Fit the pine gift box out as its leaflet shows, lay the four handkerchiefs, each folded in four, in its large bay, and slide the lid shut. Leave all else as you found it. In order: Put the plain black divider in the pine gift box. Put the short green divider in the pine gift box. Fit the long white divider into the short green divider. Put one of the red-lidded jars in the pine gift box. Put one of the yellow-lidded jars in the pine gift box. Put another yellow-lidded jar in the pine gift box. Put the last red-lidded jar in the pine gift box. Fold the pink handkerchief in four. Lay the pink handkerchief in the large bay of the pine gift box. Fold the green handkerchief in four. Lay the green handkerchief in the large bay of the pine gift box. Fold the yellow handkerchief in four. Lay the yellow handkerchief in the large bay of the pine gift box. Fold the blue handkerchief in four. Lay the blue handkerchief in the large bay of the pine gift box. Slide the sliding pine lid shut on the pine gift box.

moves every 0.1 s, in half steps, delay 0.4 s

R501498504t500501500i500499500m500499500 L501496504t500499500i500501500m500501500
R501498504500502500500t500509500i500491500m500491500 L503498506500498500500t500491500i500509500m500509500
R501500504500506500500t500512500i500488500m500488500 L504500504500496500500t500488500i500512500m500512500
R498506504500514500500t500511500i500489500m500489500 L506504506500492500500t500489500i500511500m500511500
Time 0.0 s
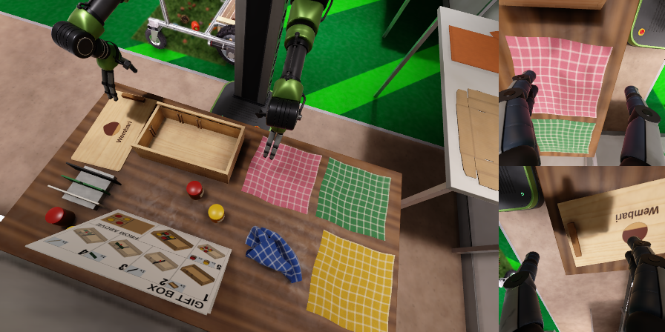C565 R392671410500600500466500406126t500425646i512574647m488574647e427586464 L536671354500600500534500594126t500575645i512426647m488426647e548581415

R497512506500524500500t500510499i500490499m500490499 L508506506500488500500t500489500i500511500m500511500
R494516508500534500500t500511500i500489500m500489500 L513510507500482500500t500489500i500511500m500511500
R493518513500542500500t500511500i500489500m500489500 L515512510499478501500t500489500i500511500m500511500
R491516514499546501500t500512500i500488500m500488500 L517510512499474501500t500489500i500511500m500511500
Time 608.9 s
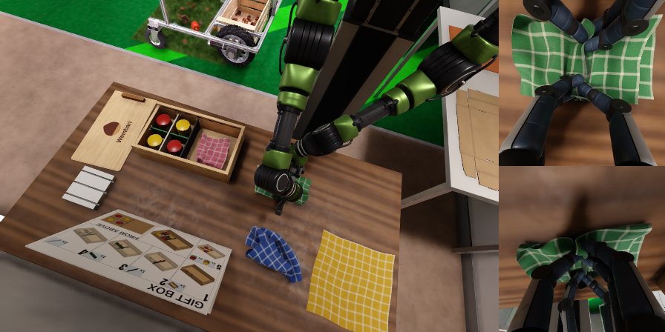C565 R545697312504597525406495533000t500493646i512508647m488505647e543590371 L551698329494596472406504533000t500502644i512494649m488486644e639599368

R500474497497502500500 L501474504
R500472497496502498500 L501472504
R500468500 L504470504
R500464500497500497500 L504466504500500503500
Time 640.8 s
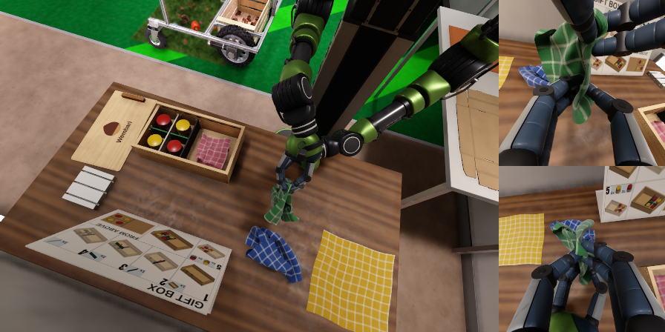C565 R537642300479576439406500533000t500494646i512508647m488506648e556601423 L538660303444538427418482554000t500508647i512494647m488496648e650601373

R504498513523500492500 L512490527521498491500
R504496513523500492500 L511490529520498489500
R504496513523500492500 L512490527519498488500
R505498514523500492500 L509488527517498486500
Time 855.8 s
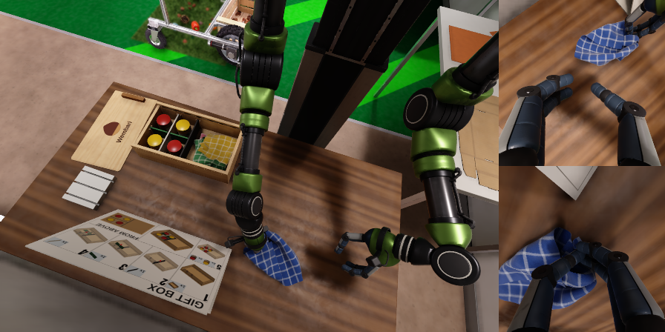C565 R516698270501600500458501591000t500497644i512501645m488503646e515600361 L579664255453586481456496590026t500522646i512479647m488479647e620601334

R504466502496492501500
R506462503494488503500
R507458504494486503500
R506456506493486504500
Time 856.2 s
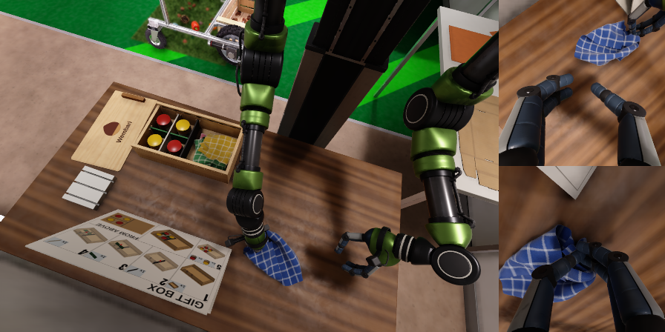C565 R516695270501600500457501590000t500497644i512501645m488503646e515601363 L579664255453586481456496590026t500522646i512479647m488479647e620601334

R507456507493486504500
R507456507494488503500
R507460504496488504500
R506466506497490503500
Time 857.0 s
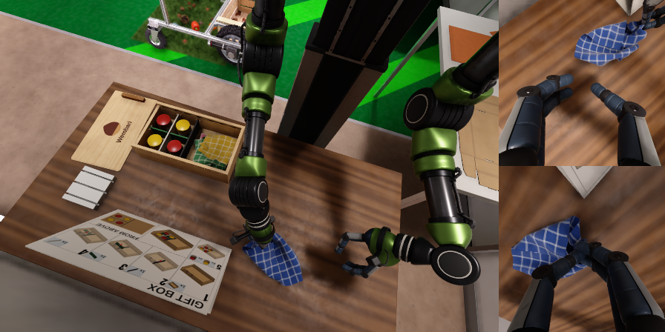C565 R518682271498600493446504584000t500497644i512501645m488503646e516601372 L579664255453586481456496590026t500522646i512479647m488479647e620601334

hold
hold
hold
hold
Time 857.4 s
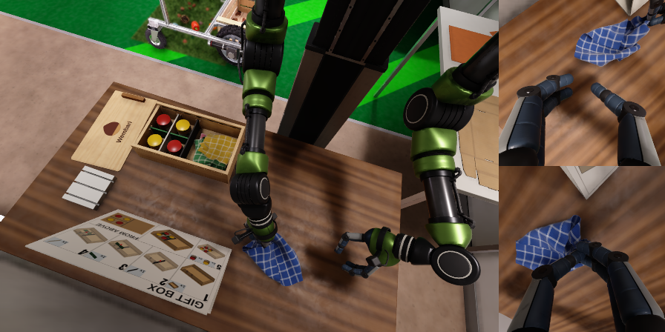C565 R518679271497600492443505582000t500497644i512501645m488503646e516602373 L579664255453586481456496590026t500522646i512479647m488479647e620601334

R503494503497498500500
R506488503497496500500
R508478503494490500500
R513466502493486501500
R517456500489480503500
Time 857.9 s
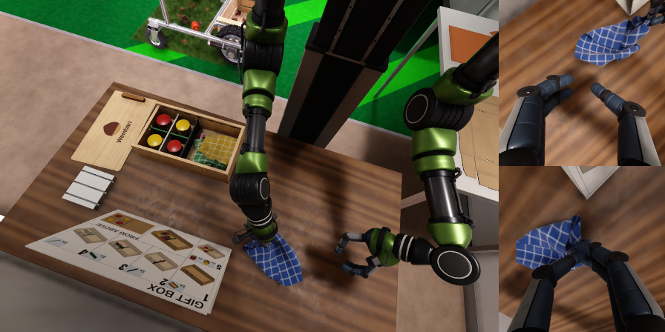C565 R518679271497600492442505582000t500497644i512501645m488503646e516602373 L579664255453586481456496590026t500522646i512479647m488479647e620601334

R521448502487476504500
R523444501487474504500
R524440502487474504500
R523440501486474502500
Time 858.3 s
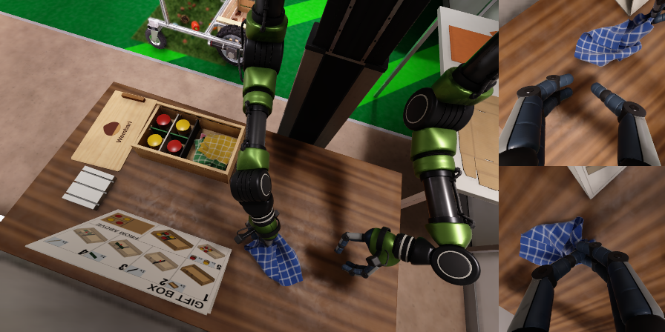C565 R520675271497599489438507578000t500497644i512501645m488503646e517602375 L579664255453586481456496590026t500522646i512479647m488479647e620601334

R523440501486476502500
R523442501487474501500
R523442501489474503500
R523442501487474504500
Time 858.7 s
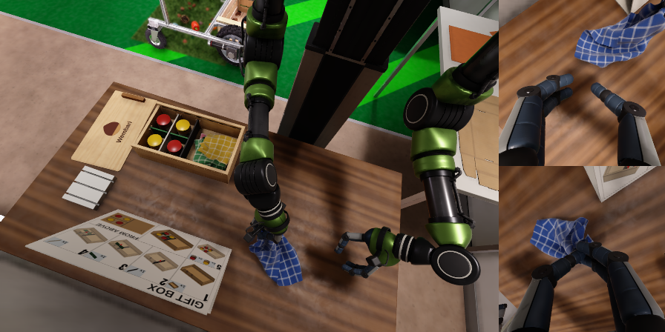C565 R524666271497598481427511568000t500497644i512501645m488504646e517602378 L579664255453586481456496590026t500522646i512479647m488479647e620601334

R523444503486474502500
R521448505484476504500
R518454505484476504500
R517458503482478504500
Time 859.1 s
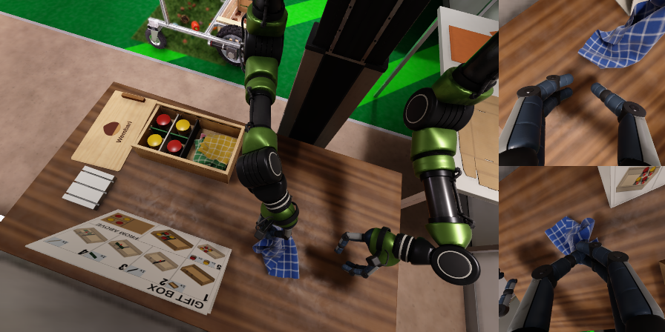C565 R527656270499596473418514555000t500497644i512501645m488503646e517601381 L579664255453586481456496590026t500522646i512479647m488479647e620601334

R515460505482478504500
R515462505482478504500
R514462506482478504500
R517462506482478504500
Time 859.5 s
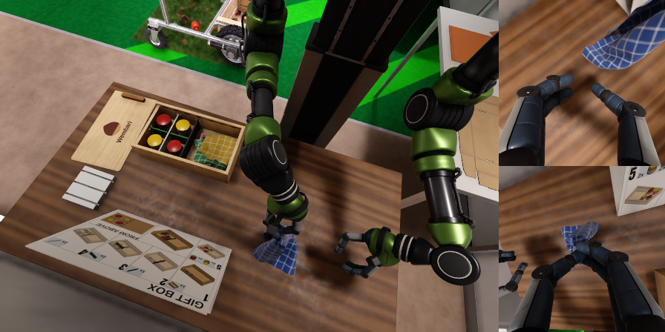C565 R531648270501594465411516542000t500497644i512501645m488503646e517601383 L579664255453586481456496590026t500522646i512479647m488479647e620601334

R515460505480478505500
R515460505480478505500
R515462505482478504500
R517462506482478504500
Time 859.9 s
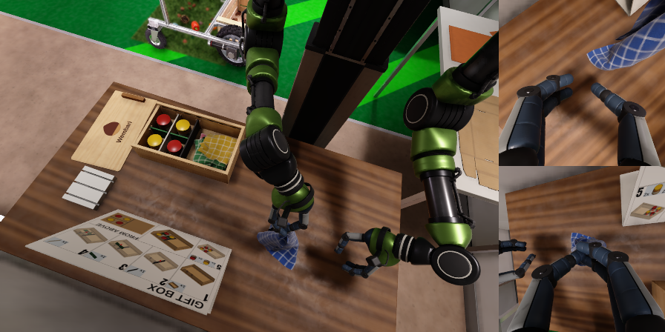C565 R533641271504589455406518528000t500497644i512501645m488503646e517601386 L579664255453586481456496590026t500522646i512479647m488479647e620601334

R515460505482478504500
R515460505482476504500
R515460505482476504500
R515462505483478505500
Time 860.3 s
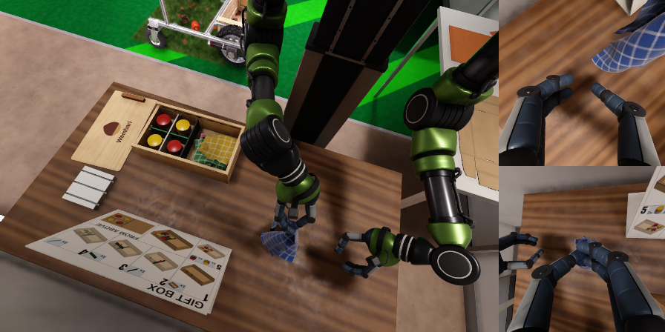C565 R536635271508584446403518514000t500497644i512501645m488503646e517601389 L579664255453586481456496590026t500522646i512479647m488479647e620601334

R515462505481478507500
R515462505480478505500
R515462507482478504500
R514462506482478504500
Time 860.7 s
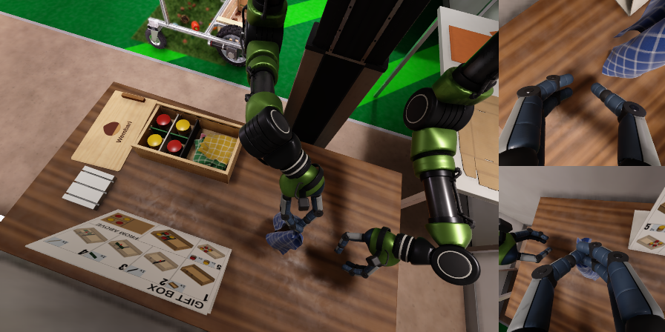C565 R539628271513578439401516499000t500497644i512501645m488503646e517601390 L579664255453586481456496590026t500522646i512479647m488479647e620601334

R515462505482478504500
R515462505482476504500
R515460505482476504500
R515460505482478504500
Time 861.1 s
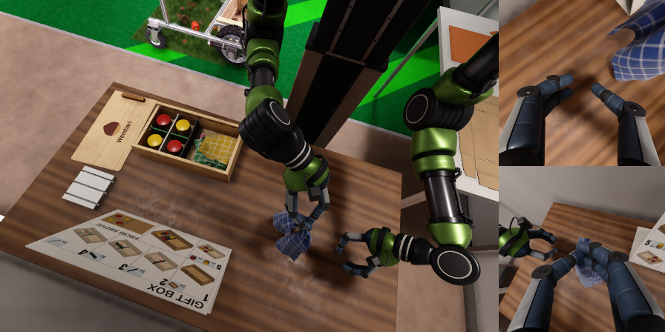C565 R542622271519572433402512485000t500497644i512501645m488503646e517600391 L579664255453586481456496590026t500522646i512479647m488479647e620601334

R514462503482478504500
R514464503483480505500
R511468503484482504500
R510476504489486503500
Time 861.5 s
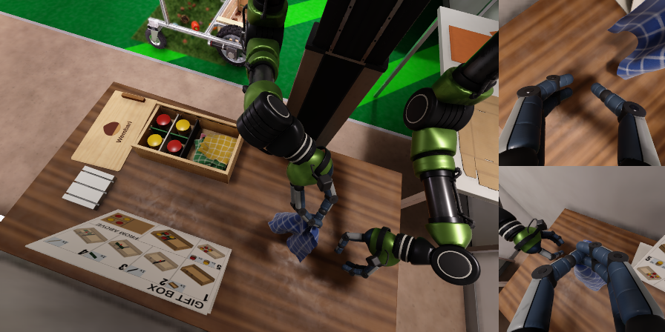C565 R544615272526565429404507471000t500497644i512501645m488503646e517601390 L579664255453586481456496590026t500522646i512479647m488479647e620601334

R507484504493490501500
R503490503496494501500
hold
hold
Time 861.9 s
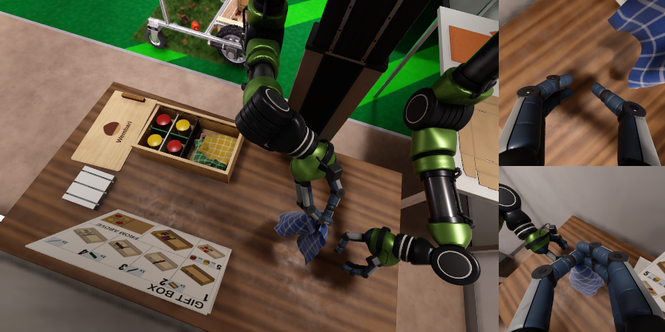C565 R547610272533559426408502461000t500497644i512501645m488503646e518601389 L579664255453586481456496590026t500522646i512479647m488479647e620601334

hold
hold
hold
hold
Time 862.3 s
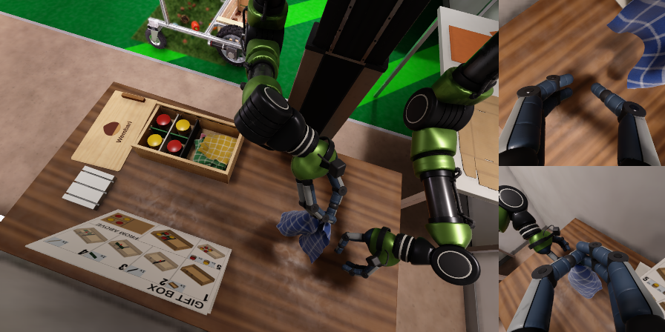C565 R547608272535557426410500457000t500497644i512501645m488503646e518601388 L579664255453586481456496590026t500522646i512479647m488479647e620601334

hold
hold
hold
hold
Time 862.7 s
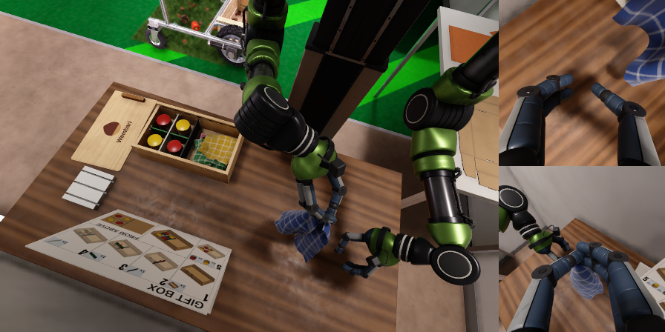C565 R547608272535557426410500457000t500497644i512501645m488503646e518601388 L579664255453586481456496590026t500522646i512479647m488479647e620601334

hold
hold
hold
hold
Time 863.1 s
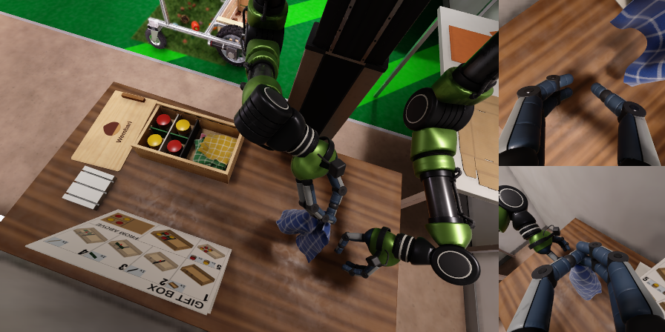C565 R547608272535557426410500457000t500497644i512501645m488503646e518601388 L579664255453586481456496590026t500522646i512479647m488479647e620601334

hold
hold
hold
hold
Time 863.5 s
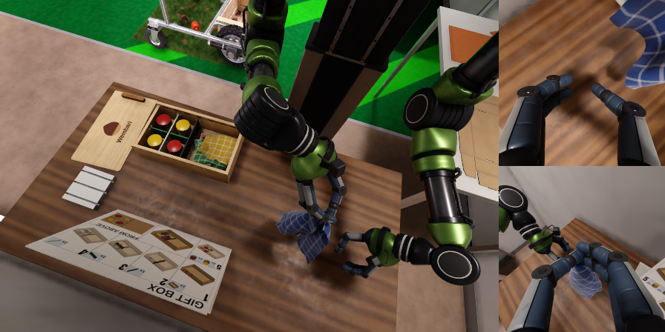C565 R547608272535557426410500457000t500497644i512501645m488503646e518601388 L579664255453586481456496590026t500522646i512479647m488479647e620601334

hold
hold
hold
hold
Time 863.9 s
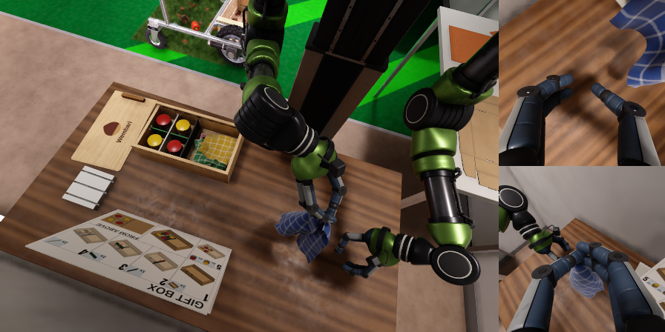C565 R547608272535557426410500457000t500497644i512501645m488503646e518601388 L579664255453586481456496590026t500522646i512479647m488479647e620601334

hold
hold
hold
hold
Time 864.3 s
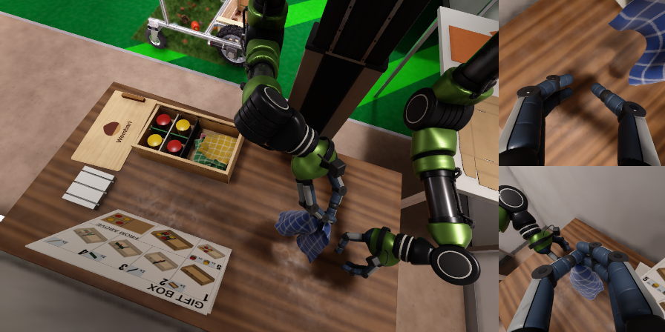C565 R547608272535557426410500457000t500497644i512501645m488503646e518601388 L579664255453586481456496590026t500522646i512479647m488479647e620601334

hold
hold
hold
hold
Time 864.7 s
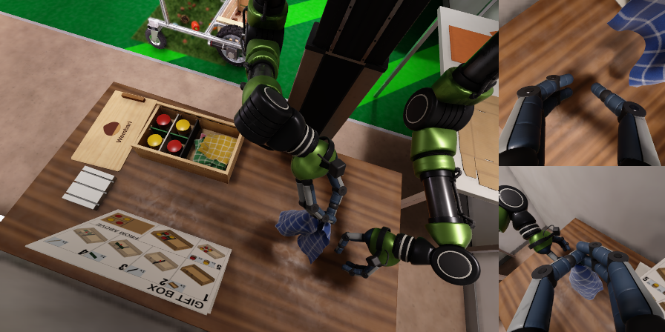C565 R547608272535557426410500457000t500497644i512501645m488503646e518601388 L579664255453586481456496590026t500522646i512479647m488479647e620601334

hold
hold
hold
hold
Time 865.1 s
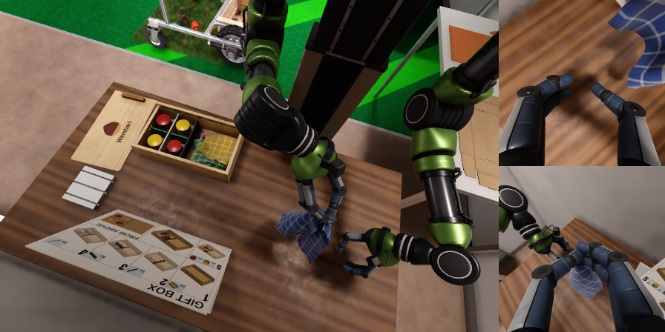C565 R547608272535557426410500457000t500497644i512501645m488503646e518601388 L579664255453586481456496590026t500522646i512479647m488479647e620601334

hold
hold
hold
hold
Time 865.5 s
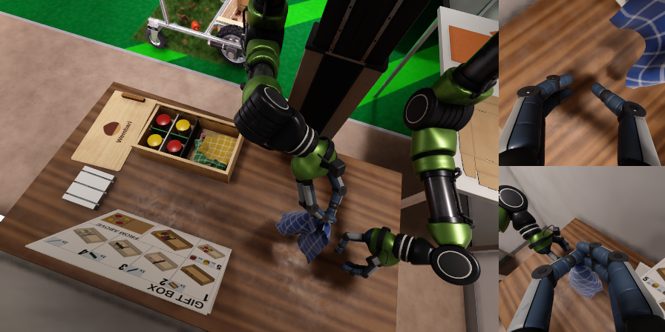C565 R547608272535557426410500457000t500497644i512501645m488503646e518601388 L579664255453586481456496590026t500522646i512479647m488479647e620601334

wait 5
R500500503 L500498503499502501500
R498500504 L497498503498502504500
R494500506 L496498504497502508500
R488498508500498500500 L493498504494504511500
R484498510500496500500 L491496505493504515500
R483498511 L490496507491504520500
R483498511500494500500 L489496505491506520500
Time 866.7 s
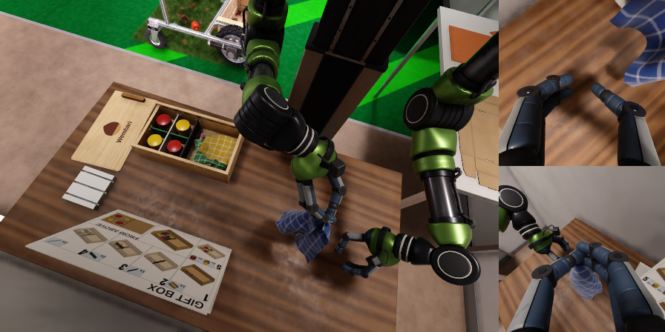C565 R547608272535557426410500457000t500497644i512501645m488503646e518601388 L579664255453586481457496590026t500522646i512479647m488479647e620601334

R481500512 L487496507490506521500
R481500512499494501500 L487496507490506521500
R481500512 L487496507491506522500
R481498512500496500500 L489496505491506522500
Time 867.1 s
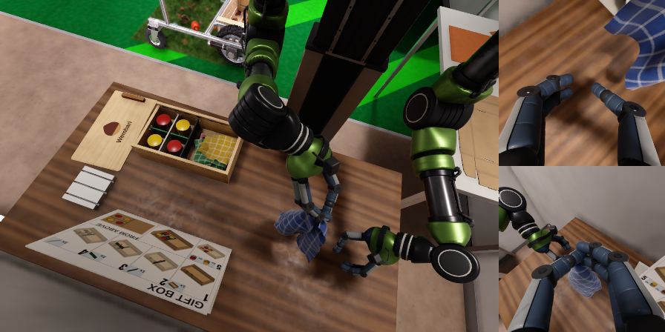C565 R545608273536557426410500456000t500497644i512501645m488503646e518601389 L577664255445581479459496591026t500522646i512479647m488479647e620601335

R481498512500496500500 L489498505492506521500
R480498511500494500500 L489496505491506520500
R481500509 L487496507490506521500
R481500509500494500500 L486496505490506521500
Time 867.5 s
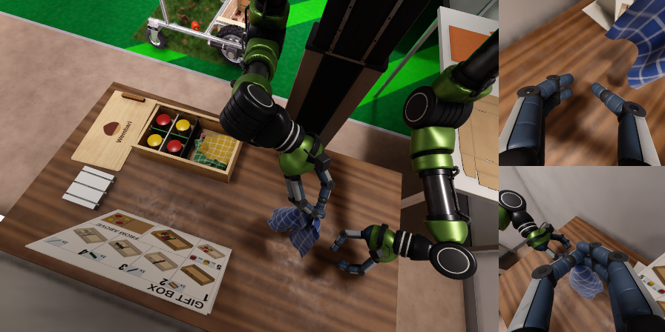C565 R542608275538557427412500453000t500497644i512501645m488503646e519601389 L575663256435573477463497593026t500522646i512479647m488479647e620602336

R483500511 L487498507490506521500
R481498512500496500500 L487498507491506522500
R481500512501496501500 L487498507491506522500
R481498512501496501500 L486496505491506522500
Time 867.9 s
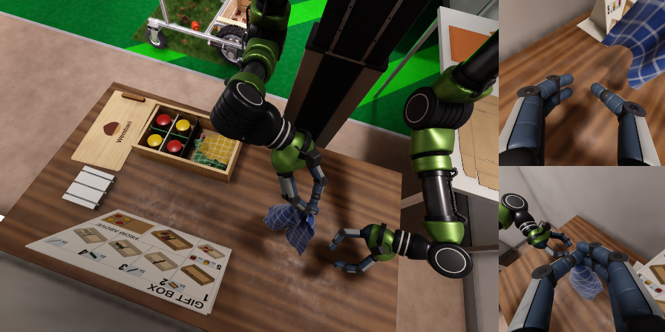C565 R539608276540557428413500451000t500497644i512501645m488503646e519601388 L573662256426563476467497594026t500522646i512479647m488479647e621602336

R481500512500494500500 L487496504491504520500
R483500511 L489496505492504518500
R484500510500496500500 L490498504493504515500
R488498508 L493498504494504514500
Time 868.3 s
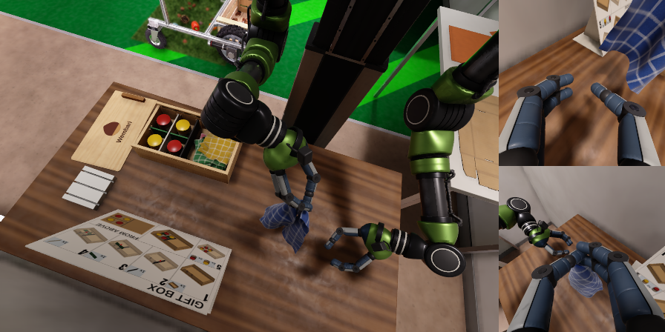C565 R536608278542557429414500449000t500497644i512501645m488503646e520601388 L570662257418552476470498595026t500522646i512479647m488479647e621601334

R493498507 L496500504
R497498506500498500500 L497498503
hold
R500500503
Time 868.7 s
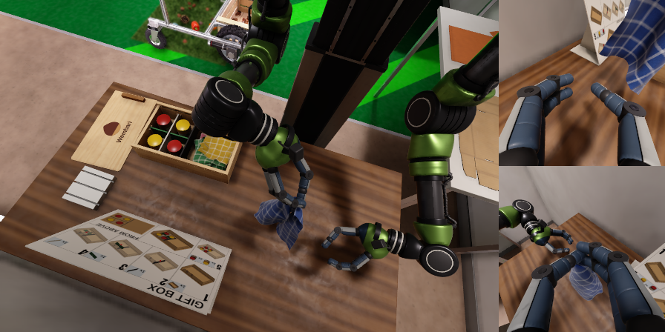C565 R533608279544557431416500446000t500497644i512501645m488503646e520601387 L568661258412541476473499596026t500522646i512479647m488479647e621601332

hold
hold
hold
hold
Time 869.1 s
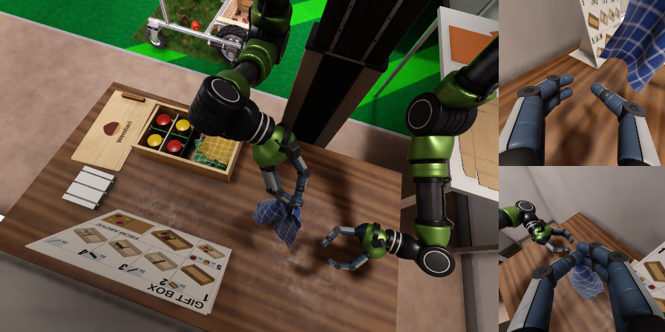C565 R532608280545557431416500446000t500497644i512501645m488503646e520601387 L567661258411538476474500597026t500522646i512479647m488479647e621601331

hold
hold
hold
hold
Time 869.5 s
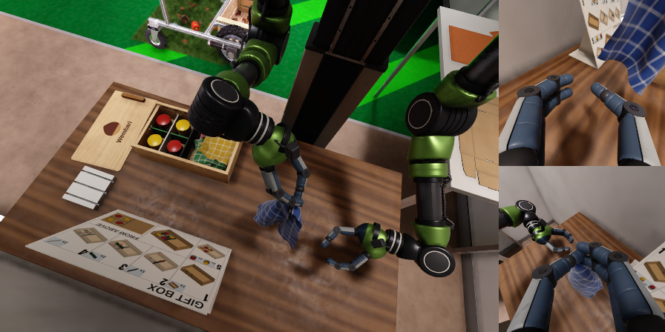C565 R532608280545557431416500445000t500497644i512501645m488503646e520601386 L567661258411538476474500597026t500522646i512479647m488479647e621601331

hold
hold
hold
hold
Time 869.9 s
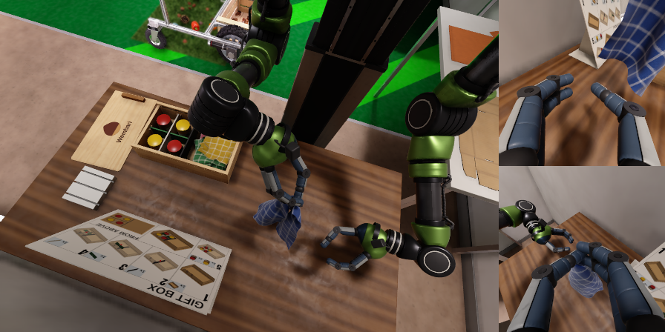C565 R532608280545557431416500445000t500497644i512501645m488503646e520601386 L567661258411538476474500597026t500522646i512479647m488479647e621601331

hold
hold
hold
hold
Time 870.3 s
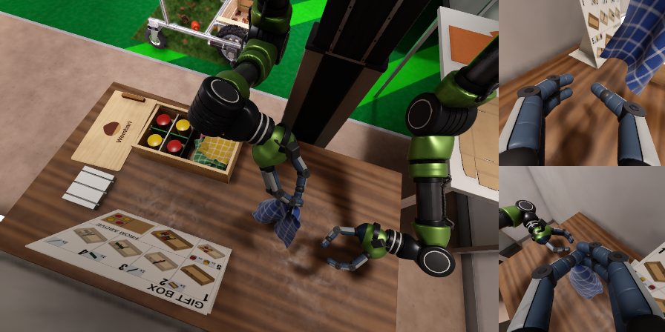C565 R532608280545557431416500445000t500497644i512501645m488503646e520601386 L567661258411538476474500597026t500522646i512479647m488479647e621601331

hold
hold
hold
hold
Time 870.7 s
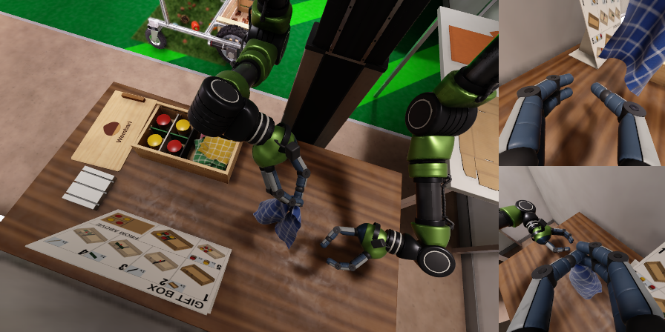C565 R532608280545557431416500445000t500497644i512501645m488503646e520601386 L567661258411538476474500597026t500522646i512479647m488479647e621601331

hold
hold
hold
hold
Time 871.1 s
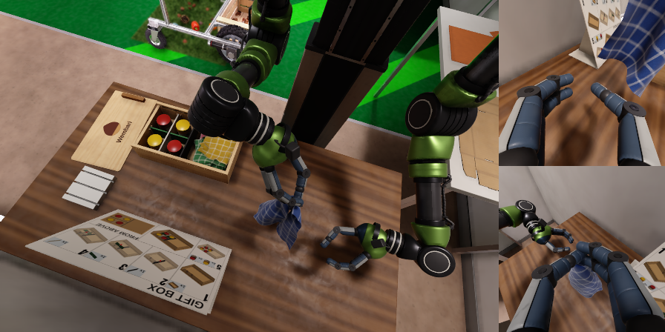C565 R532608280545557431416500445000t500497644i512501645m488503646e520601386 L567661258411538476474500597026t500522646i512479647m488479647e621601331

hold
hold
hold
hold
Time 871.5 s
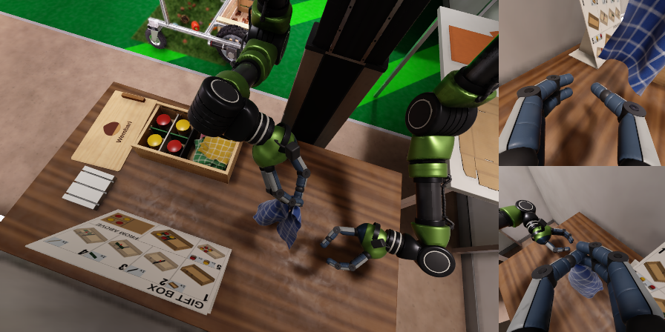C565 R532608280545557431416500445000t500497644i512501645m488503646e520601386 L567661258411538476474500597026t500522646i512479647m488479647e621601331

hold
hold
hold
hold
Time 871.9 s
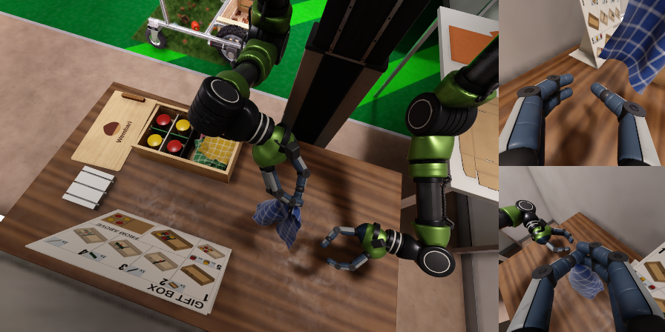C565 R532608280545557431416500445000t500497644i512501645m488503646e520601386 L567661258411538476474500597026t500522646i512479647m488479647e621601331

hold
hold
hold
hold
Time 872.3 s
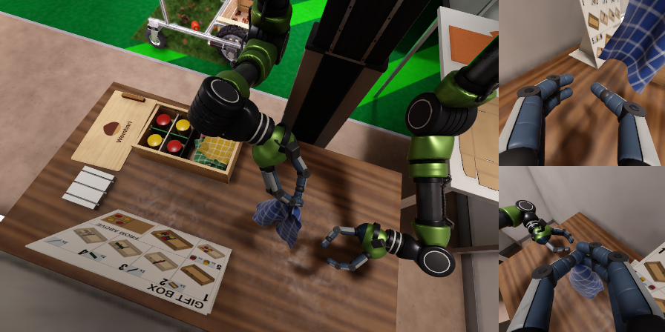C565 R532608280545557431416500445000t500497644i512501645m488503646e520601386 L567661258411538476474500597026t500522646i512479647m488479647e621601331

hold
hold
hold
hold
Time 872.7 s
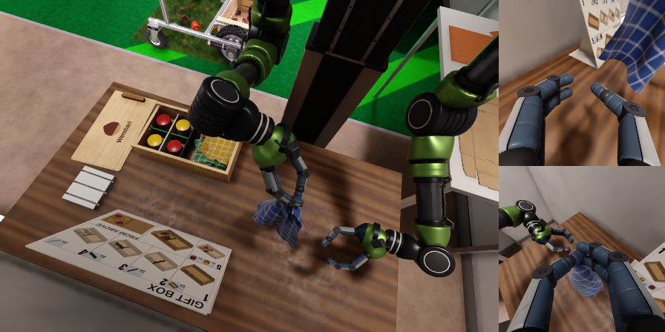C565 R532608280545557431416500445000t500497644i512501645m488503646e520601386 L567661258411538476474500597026t500522646i512479647m488479647e621601331

hold
hold
hold
hold
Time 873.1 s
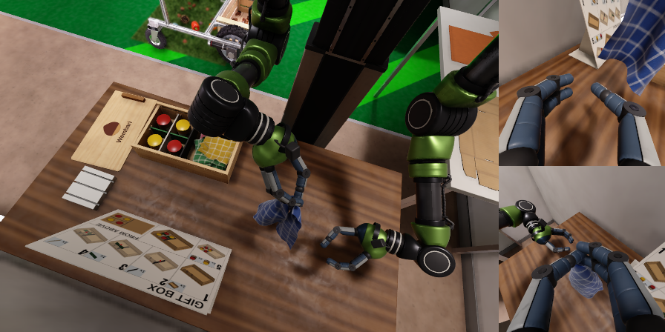C565 R532608280545557431416500445000t500497644i512501645m488503646e520601386 L567661258411538476474500597026t500522646i512479647m488479647e621601331

hold
hold
hold
hold
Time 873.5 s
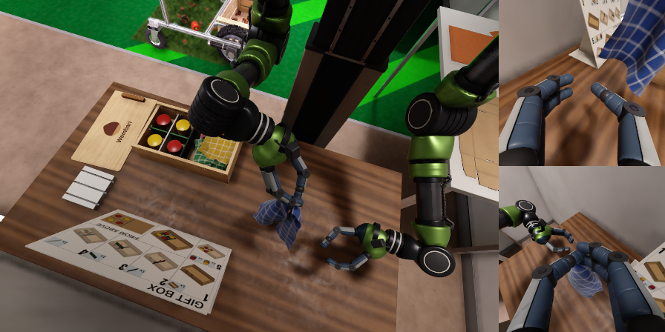C565 R532608280545557431416500445000t500497644i512501645m488503646e520601386 L567661258411538476474500597026t500522646i512479647m488479647e621601331

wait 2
L497498503499502501500t500504500i500496500m500496500
L493498504
L486494505498506504500
L479492504498508507500
L470490504498512510500
L466488505498514510500
L462488506498516510500
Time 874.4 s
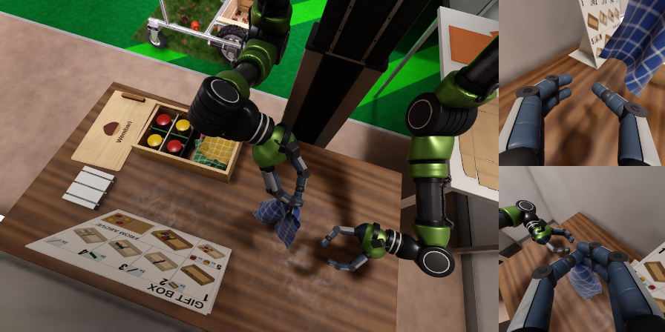C565 R532608280545557431416500445000t500497644i512501645m488503646e520601386 L567661258410537476475500597031t500525646i512477647m488477647e621601331

L460486508498516510500
L464488506498514510500
L470490506497512508500
L477492505498510507500
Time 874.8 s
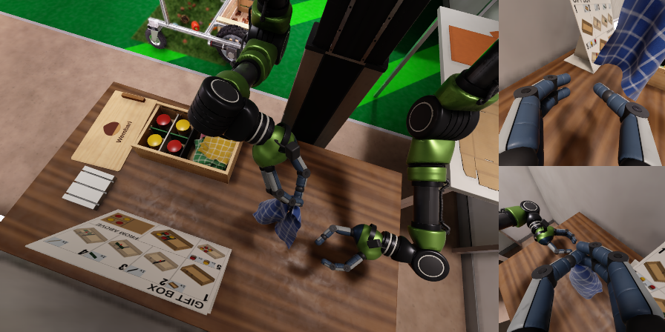C565 R532608280545557431416500445000t500497644i512501645m488503646e520601386 L562660259407533481480500598034t500526646i512475647m488475647e620601328

L484494504
L491496503500504503500
hold
hold
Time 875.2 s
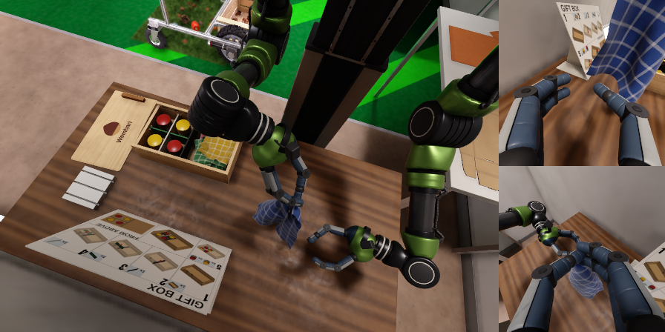C565 R532608280545557431416500445000t500497644i512501645m488503646e520601386 L556658259405528489488500599034t500526646i512475647m488475647e619600323

hold
L497498503t500503500i500497500m500497500
L493498504500502500500
L487500504500506500500
